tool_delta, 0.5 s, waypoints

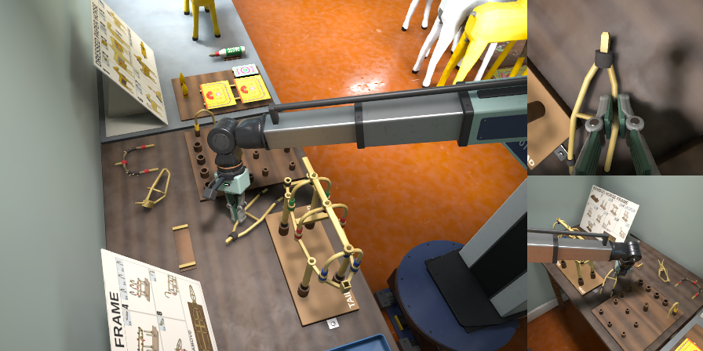R -44 870 551, 13 91 -38, -87 29 40, 7. Base. Camera 884, 2 79 62, 100 -3 0

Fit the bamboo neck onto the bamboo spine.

R493486438479509513493
